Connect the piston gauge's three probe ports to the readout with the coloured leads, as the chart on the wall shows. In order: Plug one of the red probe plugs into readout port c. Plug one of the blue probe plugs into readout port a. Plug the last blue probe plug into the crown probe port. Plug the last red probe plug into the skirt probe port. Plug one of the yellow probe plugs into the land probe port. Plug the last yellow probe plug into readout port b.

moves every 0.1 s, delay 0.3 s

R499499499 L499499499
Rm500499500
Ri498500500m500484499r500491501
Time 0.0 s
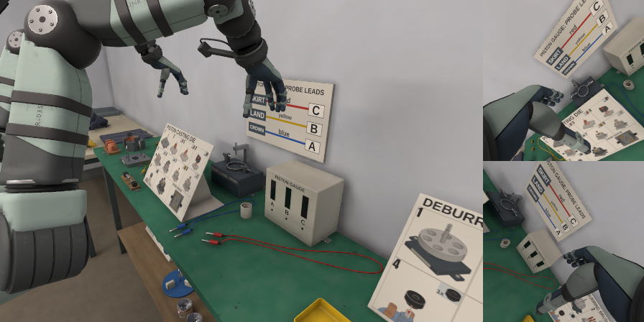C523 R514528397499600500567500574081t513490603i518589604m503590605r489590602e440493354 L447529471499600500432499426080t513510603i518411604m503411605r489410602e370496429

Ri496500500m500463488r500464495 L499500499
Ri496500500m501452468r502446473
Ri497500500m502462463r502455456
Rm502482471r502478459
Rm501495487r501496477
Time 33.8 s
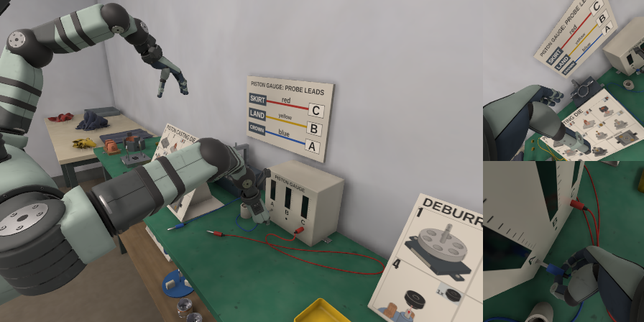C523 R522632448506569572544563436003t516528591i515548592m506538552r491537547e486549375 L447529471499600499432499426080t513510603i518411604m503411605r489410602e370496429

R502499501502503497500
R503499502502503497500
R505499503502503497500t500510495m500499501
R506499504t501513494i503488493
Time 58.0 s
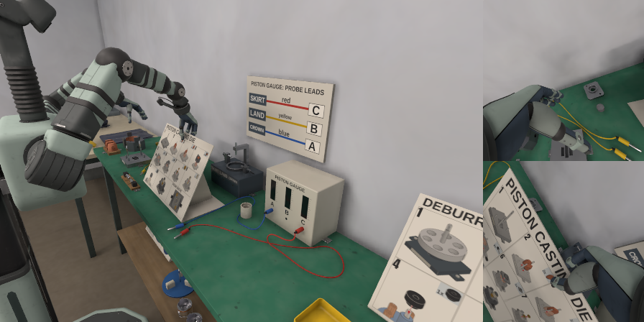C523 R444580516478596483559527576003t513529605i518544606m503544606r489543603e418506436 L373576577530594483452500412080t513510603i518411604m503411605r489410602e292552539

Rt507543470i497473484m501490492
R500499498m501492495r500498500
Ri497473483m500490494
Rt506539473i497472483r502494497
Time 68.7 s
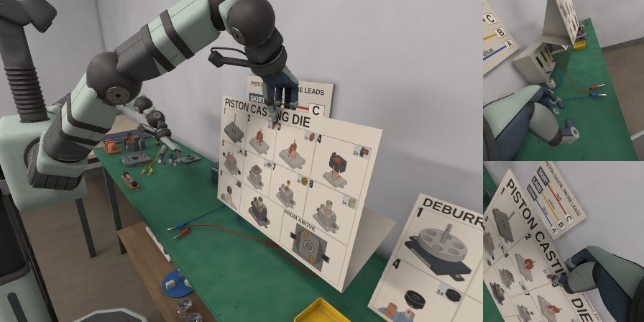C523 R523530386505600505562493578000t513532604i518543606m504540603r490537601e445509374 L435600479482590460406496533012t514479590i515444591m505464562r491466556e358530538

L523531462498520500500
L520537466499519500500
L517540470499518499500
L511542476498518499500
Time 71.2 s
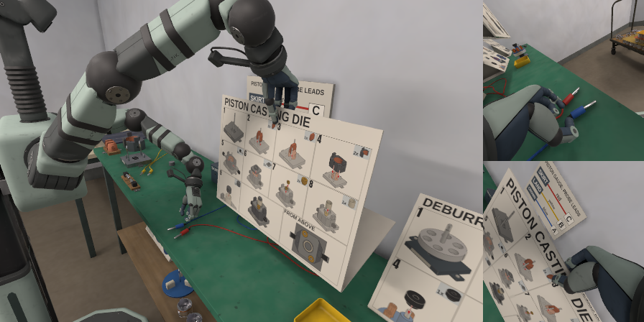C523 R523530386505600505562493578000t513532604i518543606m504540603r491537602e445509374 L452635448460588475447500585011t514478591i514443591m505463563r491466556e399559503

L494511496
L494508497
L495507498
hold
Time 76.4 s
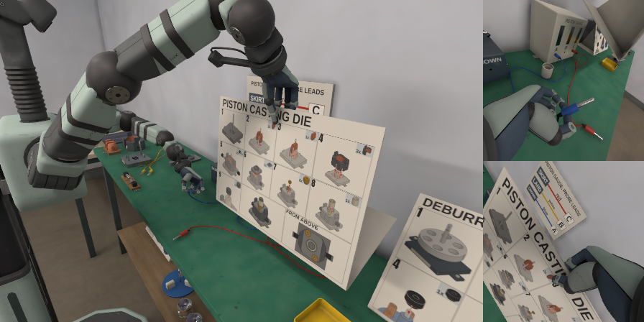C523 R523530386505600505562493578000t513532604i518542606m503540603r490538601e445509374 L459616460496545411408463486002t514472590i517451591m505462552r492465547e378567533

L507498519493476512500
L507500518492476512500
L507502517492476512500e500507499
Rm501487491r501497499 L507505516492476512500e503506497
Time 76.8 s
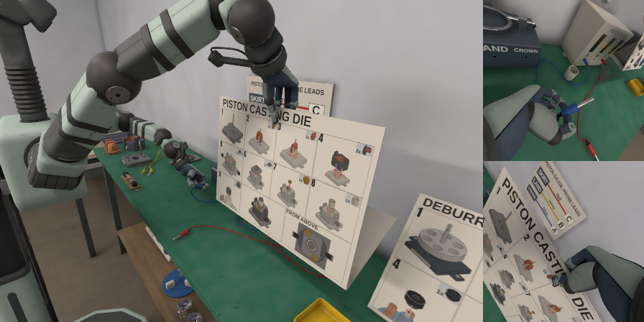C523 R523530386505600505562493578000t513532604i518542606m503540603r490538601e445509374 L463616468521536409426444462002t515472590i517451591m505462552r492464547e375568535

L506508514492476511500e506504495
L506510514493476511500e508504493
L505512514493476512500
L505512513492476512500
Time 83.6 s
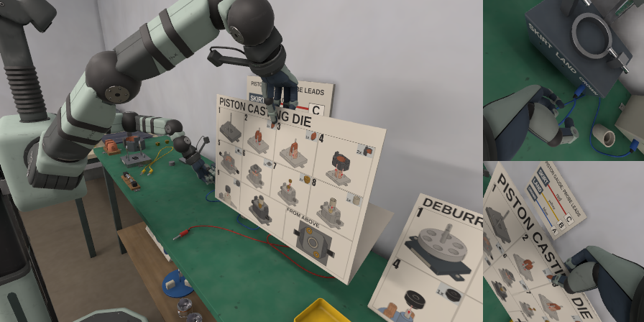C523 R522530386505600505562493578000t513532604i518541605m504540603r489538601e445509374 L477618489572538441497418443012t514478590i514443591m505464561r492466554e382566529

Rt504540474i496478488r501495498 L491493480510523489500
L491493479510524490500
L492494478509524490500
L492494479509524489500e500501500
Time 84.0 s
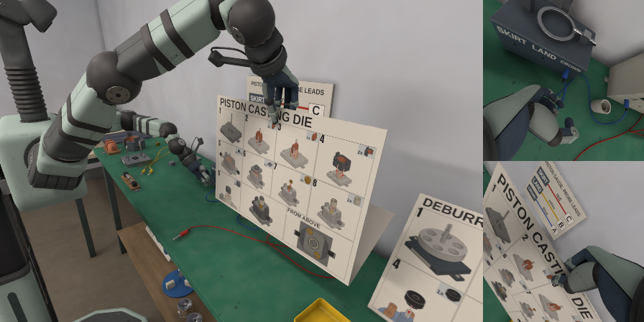C523 R523530386505600505562493578000t513532604i518541605m504540603r489538601e445509374 L474616480554538425465429439012t514478590i514443591m505464562r492466555e379566531

L491494479510524489500
L491494479510523490500
L491494478510523490500
L492496478509524490500
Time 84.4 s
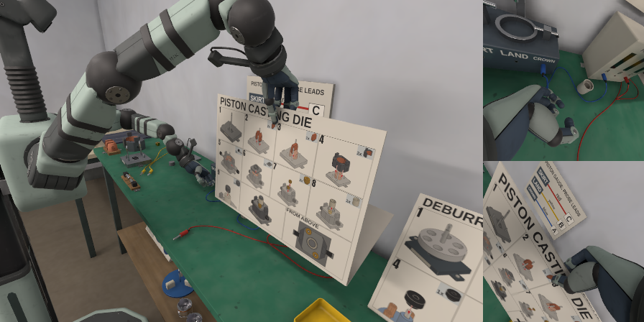C523 R523530386505600505562493578000t513532604i518542605m504540603r488537602e445509374 L471614471535542416438443446012t514478590i514443591m505464562r492466555e379565532

L492498478509524490500
L492501479510523489500
L492505479510523489500
L492509480510524490500
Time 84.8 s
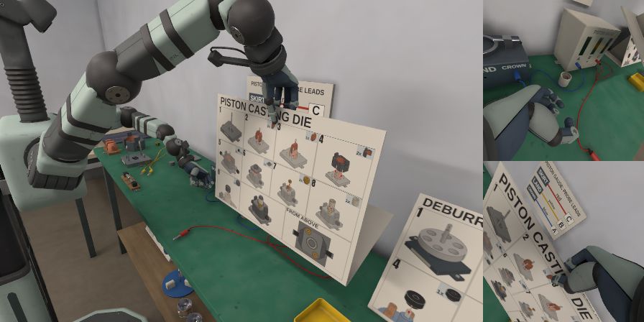C523 R523530386505600505562493578000t513532604i518542605m504540603r488537602e445509374 L466613461509552415413462468012t514478590i514443591m505464562r492466555e382561530

L492511480510524490500e514501486
L492513480510524490500e514504484
L492515480509523490500e515502483
L492514480509523489500e514499481
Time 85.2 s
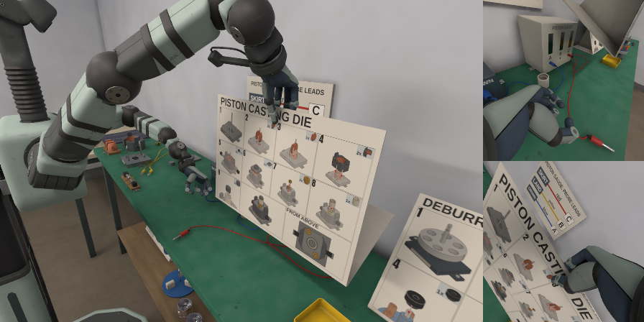C523 R523530386505600505562493578000t513532604i518542605m504540603r488537602e445509374 L463617452489564424402480497012t514478590i514443591m505464562r492466555e386560525

Rr503495497 L492515482510523490500e515499479
L493516484510522490500
L494516488509520491500
Rr501494496 L495516492507518492500
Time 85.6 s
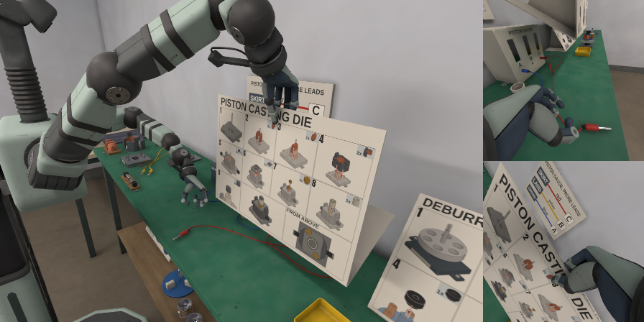C523 R523530386505600504562493578000t513532604i518542605m504540603r489537602e445509374 L460624445476576440404492528012t514478590i514443591m505464562r492466555e392560518

L495516495507517493500
L496513496506514494500
L497509497504510495500
L497505499502505497500
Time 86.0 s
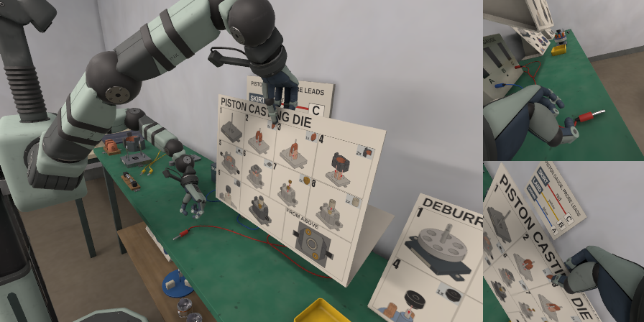C523 R523530386505600505562493578000t513532604i518542605m504540603r490537601e445509374 L458632441471585457415499553012t514478590i514443591m505464562r492466555e396560510

hold
hold
hold
hold
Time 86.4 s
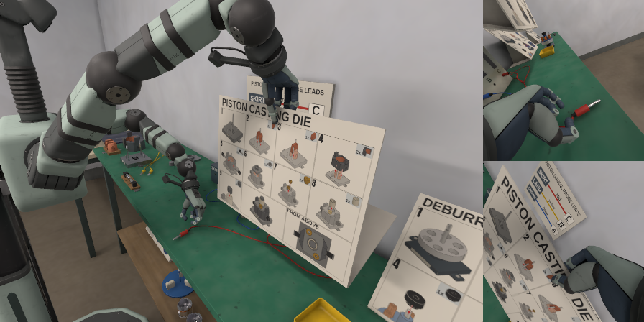C523 R523530386505600505562493578000t513532604i518542605m504539603r489537601e445509374 L458635440471588463421500561012t514478590i514443591m505464562r492466555e398560507

hold
hold
L497506494500501500500
L496512488500503500500
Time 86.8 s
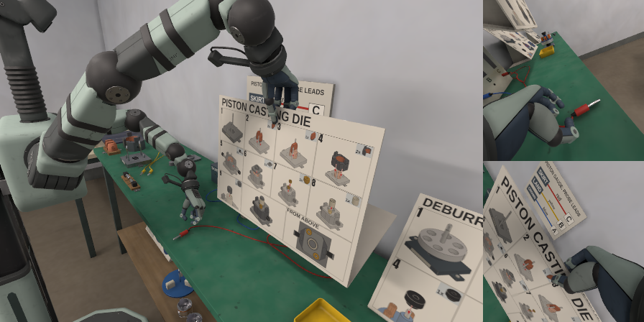C523 R523530386505600505562493578000t513532604i518542605m504539603r489537601e445509374 L458635440471588463421500561012t514478590i514443591m505464562r492466555e398560507

L495515488500503500500
L495513491
L495510494
L495508496
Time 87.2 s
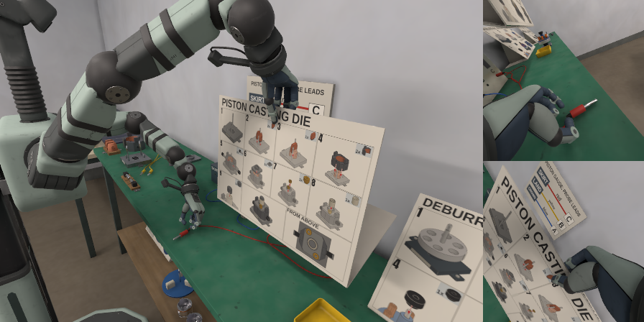C523 R523530386505600505562493578000t513532604i518542605m504539603r489537601e445509374 L457638437470588463422500563012t514478590i514443591m505464562r492466555e398562505

hold
hold
L498500500t500500501
Li500501501
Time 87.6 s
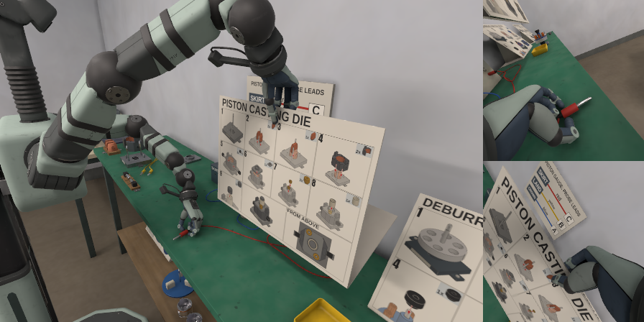C523 R523530386505600505562493578000t513532604i518542605m504539603r489537601e445509374 L456642435470588464423500563012t514478590i514443591m505464562r492466555e399565503

hold
hold
hold
Lt500498500i500502500
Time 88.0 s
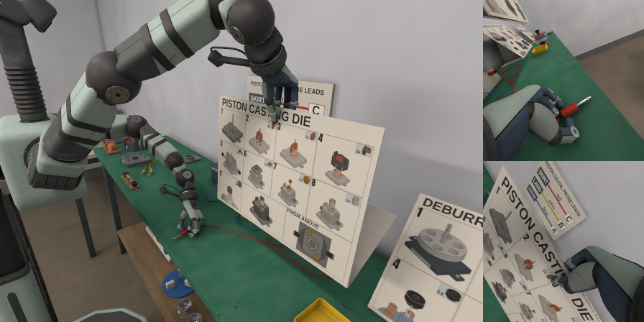C523 R523530386505600505562493578000t513532604i518542605m504539603r489537601e445509374 L456642435470588464423500563012t514478590i514443591m505464562r492466555e399566503

Lt500495500i500505500
L497501500
Li501505500
Li501505500
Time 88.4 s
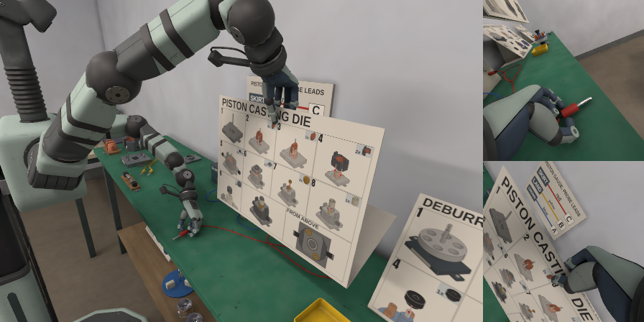C523 R523530386505600505562493578000t513532604i518542605m504539603r489537601e445509374 L456642435470588464423500563011t514478590i514444592m505464562r492466555e399566503

Lt500498500i501505500
Lt500500499i500503499
Lt501492495i502509494m500500498r500500498
Lt502484491i503515489m500500497
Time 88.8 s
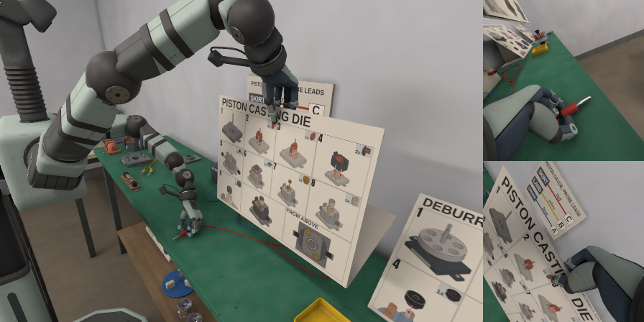C523 R523530386505600505562493578000t513532604i518542605m504539603r489537601e445509374 L455642435470588464423500563004t515474590i515450592m505464562r492466555e399566503

Lt502482490i503516489r500500497
Lt501486494i502513493m500500497
Lt501487495i502512494m500500497r500500498
Lr500500498
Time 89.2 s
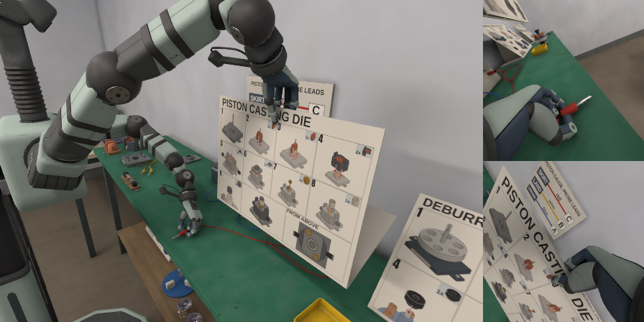C523 R523530386505600505562493578000t513532604i518542605m504539603r489537601e445509374 L455643435470588464423500563002t515472589i516452590m505463560r492466553e399566503

Lt502485493i503514492m500500497r500500498
Lt502483491i503515490r500500498
Lt503482490i504517489m500500498r500500498
Rt503540473i496478488r502494497 Lm500500498r500499498
L498501500r500499498
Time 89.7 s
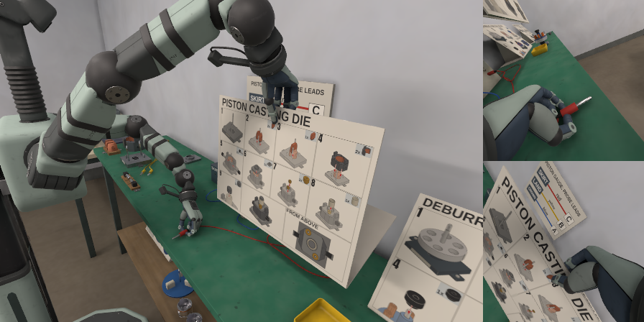C523 R523530386505600505562493578000t513532604i518542605m504539603r489537601e445509374 L455643435470588464423500563002t515472589i515452591m505463556r492466550e399566503

Lt502486493i503513492m500499498
Lt501490496i502510495r500499498
Lt501488494i502512493
Lt502485493i503513492
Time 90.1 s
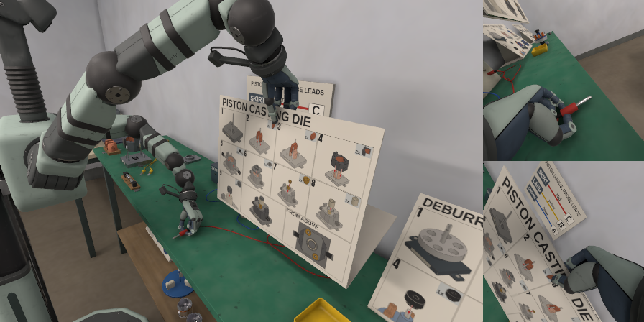C523 R523530386505600505562493578000t513532604i518542605m504539603r489536601e445509374 L455643435470588463423500563001t515472589i516453591m505463554r492465548e399566503

Lt502483491i503515490
L498500500t502482490i503517488
L498496501
L498491501500499501500i504516489
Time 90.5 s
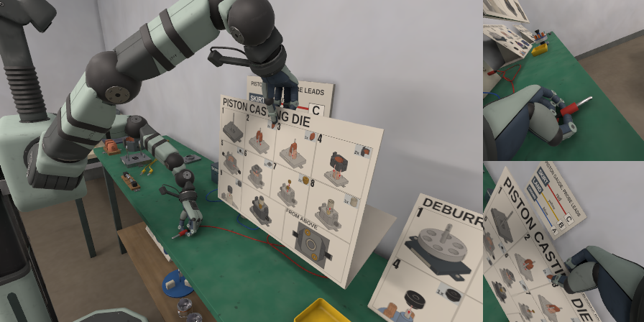C523 R523530386505600505562493578000t513532604i518542605m504539603r489536601e445509374 L455643435470588464422500563002t515472589i517452591m505462553r492464546e399566503

L499483501498494502500t502484492i503515491
L498477503496489503500t502488495i503511494m500499499r500499500
L497472508495484505500t501493497i501507496
L497470513494479507500
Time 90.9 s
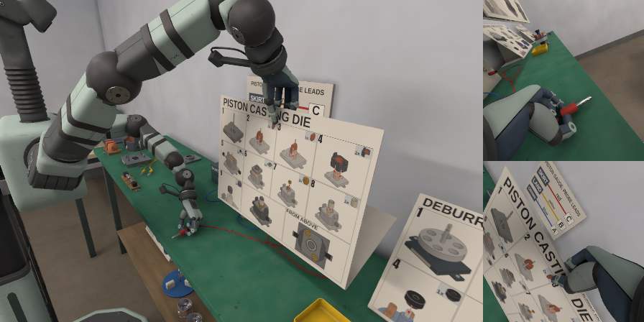C523 R523530386505600505562493578000t513532604i518542605m504539603r489536601e445509374 L455641435470588463422499563002t515472589i516452591m505462553r492464546e399565504

Rm501488492r503494496 L498468516493476508500e484493527
L497469517492475509500i502508495m500501501
L497471519492475509500
L497474521492475509500
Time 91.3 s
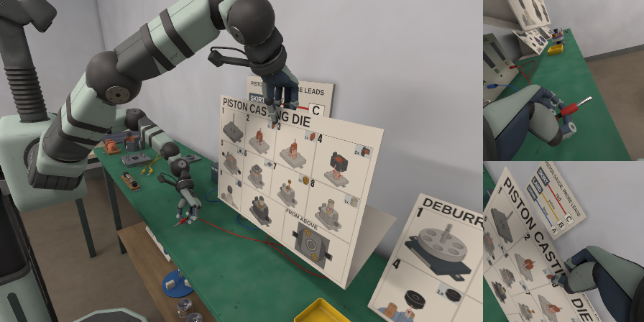C523 R523530386505600505562493578000t513532604i518542605m504539603r489536601e445509374 L455630438474583451410497544003t515472589i515452591m505461552r492463546e395560512

L496480524492475508500
L496485527492475508500
L496490531492474509500
L496494534492474509500
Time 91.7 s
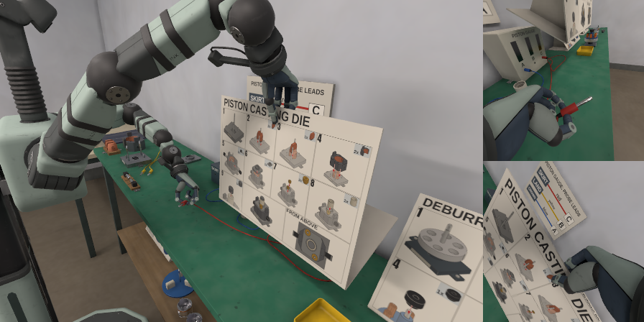C523 R523530386505600505562493578000t513532604i518542606m503539603r490536601e445509374 L455617446487573432401486505003t515473589i516452591m505462553r492463546e385556526

L496498535492475509500e482504516
L496498535493475509500e483505514
L495498535493475509500e484501512
L495498535492474508500
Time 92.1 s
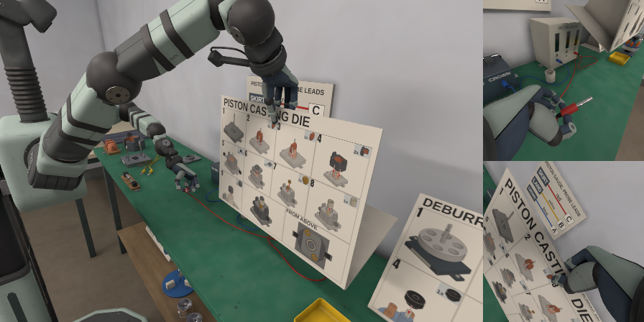C523 R523530386505600505562493578000t513532604i518542606m503539603r490536601e445509374 L455613459506564423409472470003t515473589i516452591m505462553r492463546e377556534

L496499534492474508500
L496498535493474509500
L496498535493475509500
L496499534492475509500
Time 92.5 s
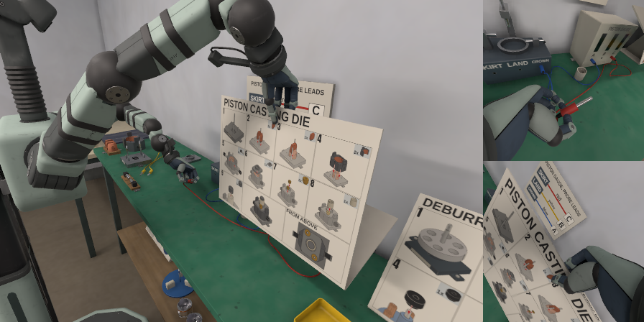C523 R523530386505600505562493578000t513532604i518542606m503539603r490536601e445509374 L454613472524558422427459446003t515473589i516452591m505462553r492463546e371556538

L496503532492474509500
L496506532492474509500
L497510530493474508500
L497514528493474508500e504506498
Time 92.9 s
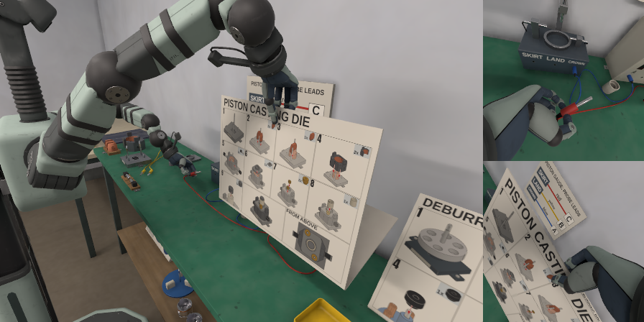C523 R523530386505600505562493578000t513532604i518542606m503539603r490536601e445509374 L454613489547554430461442429003t515473589i516452591m505462553r492463546e367554540

L497518526493474509500t502492498e508510496
L497521526492474509500
L499520523493476508500
L502519521493477508500
